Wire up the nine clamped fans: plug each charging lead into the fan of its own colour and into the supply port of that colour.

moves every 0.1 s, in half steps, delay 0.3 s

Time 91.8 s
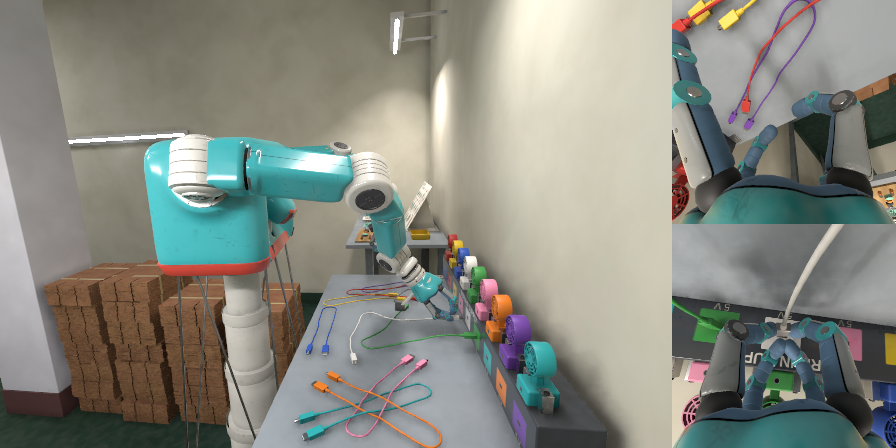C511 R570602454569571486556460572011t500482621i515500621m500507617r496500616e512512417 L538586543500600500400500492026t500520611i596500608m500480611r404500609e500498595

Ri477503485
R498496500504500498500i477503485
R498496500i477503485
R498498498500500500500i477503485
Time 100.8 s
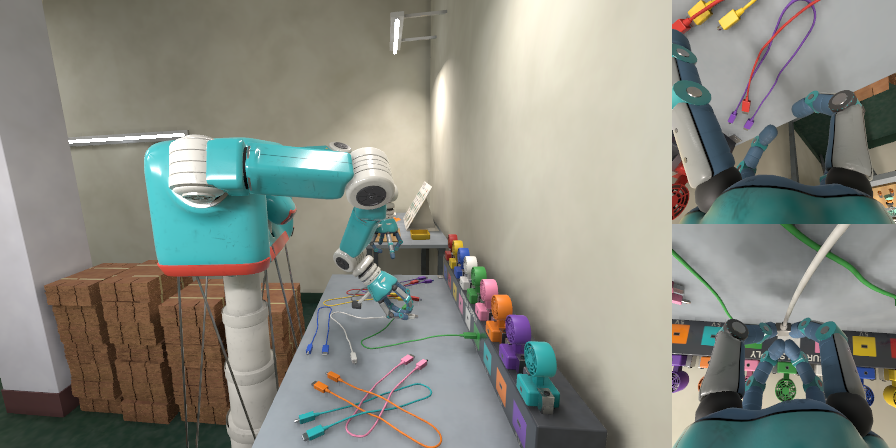C511 R544599456570570487559454566011t500483621i516500621m500506616r495500616e513508414 L538586543500600500400500492026t500520611i596500608m500480611r404500609e500498595

R578510493512496497500t500519489i472501480m500484488r514500489
R558506494t500522485i468500474m500480483r518500484
R534500495t500521486i469500475m500481484r518500485
R514496497t500515491i475501483m500488491r511500492
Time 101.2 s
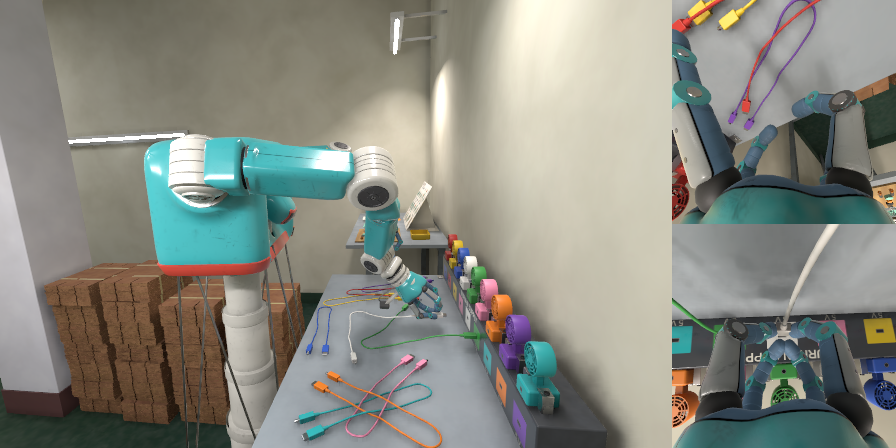C511 R565601455571570498556445562010t500483621i516500621m500506616r495500615e513512409 L538586543500600500400500492026t500520611i596500608m500480611r404500609e500498595

Rt500511494i479501487m500492495r507500496
Ri479501487
Rt500512494i479501487
hold
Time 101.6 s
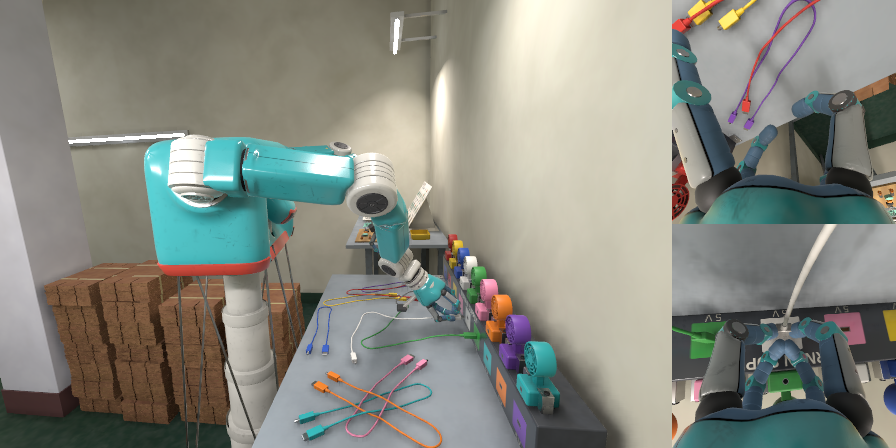C511 R571602454571570499556444562009t500483620i516500621m500506615r495500615e513513409 L538586543500600500400500492026t500520611i596500608m500480611r404500609e500498595

hold
hold
hold
R500498502492498502500
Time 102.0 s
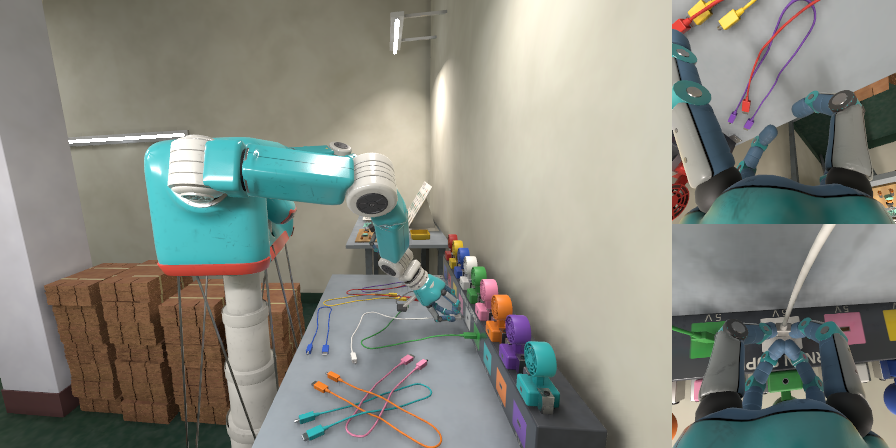C511 R571602454571570499555444562011t500483621i516500621m500506616r495500616e513513409 L538585543500600500400500492026t500520611i596500608m500480611r404500609e500498595

R500500502486498503500
R502498502490500502500
R504498500
R504498498
R504498498
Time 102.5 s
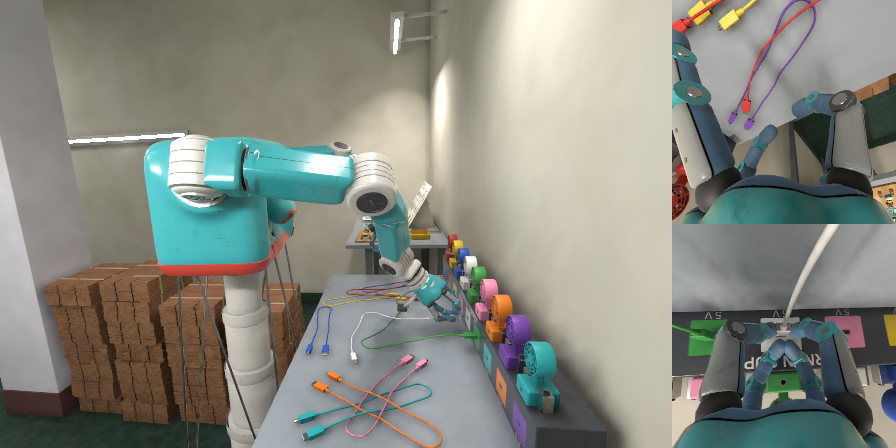C511 R571603454570571496556449565011t500482621i516500621m500506616r495500616e513513411 L538586543500600500400500492026t500520611i596500608m500480611r404500609e500498595

R506496498
R506496500
R506496500
R506496500
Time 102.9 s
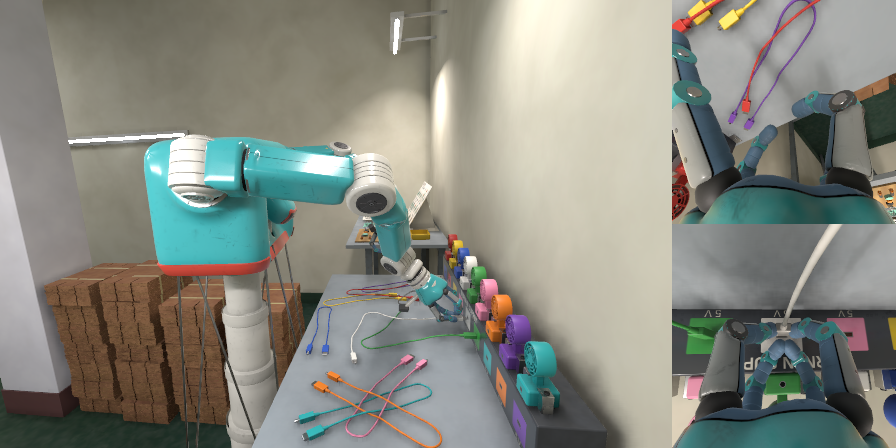C511 R573603454570571495556449565011t500482621i516500621m500506616r495500616e513513412 L538585543500600500400500492026t500520611i596500608m500480611r404500609e500498595

R510498498t500515492i477501484m500488492r510500493
R512498497t500519489i472501479m500484488r514500489
R516496495t500522486i469500474m500480483r518500484
R520496495t500525483i465500469m500476479r522500480
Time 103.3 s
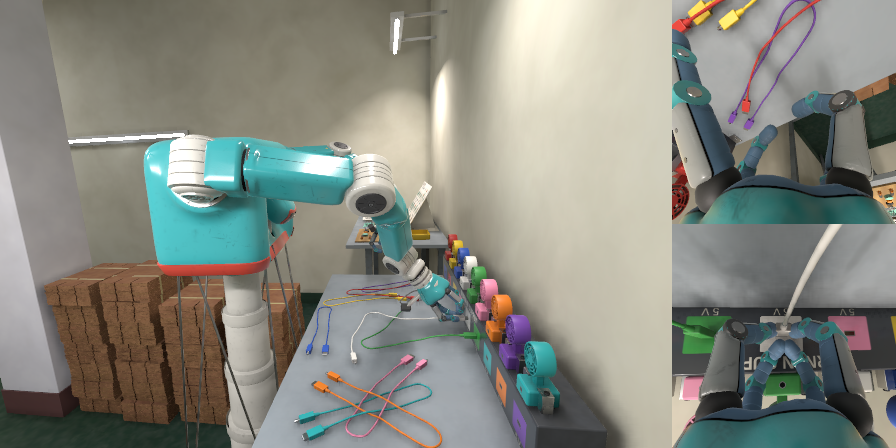C511 R574602454570571495556449565011t500482621i516500621m500506616r495500616e513513412 L538585543500600500400500492026t500520611i596500608m500480611r404500609e500498595

Rt500528480i463500464m500474475r525500476
R516494493t500530476i460500458m500471470r527500471
Rt500529477
hold
